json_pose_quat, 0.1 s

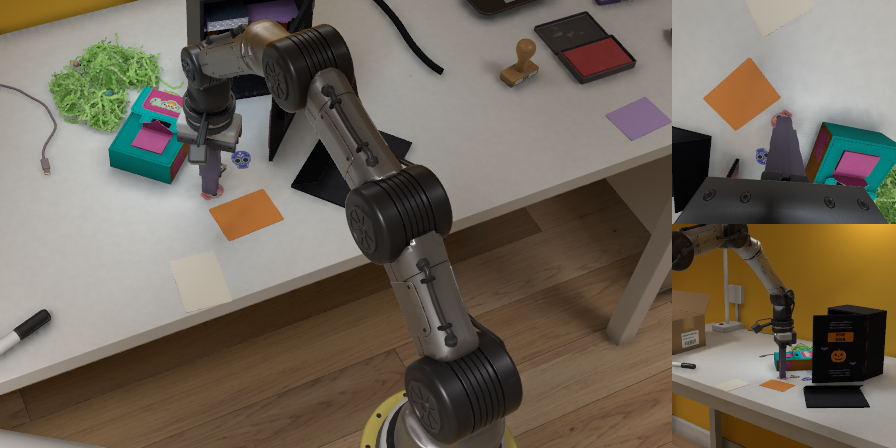R 554 41 13, 0 0 -100, 62 79 0, 0. Camera -418 440 1238, 53 -34 -78, -45 -89 8
{"arm": {"position": [0.554, 0.041, 0.013], "rotation": [0.002, 0.326, 0.946, -0.001], "gripper": 0.000}}

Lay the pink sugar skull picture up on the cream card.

{"arm": {"position": [0.555, 0.053, 0.010], "rotation": [0.001, 0.362, 0.932, 0.002]}}
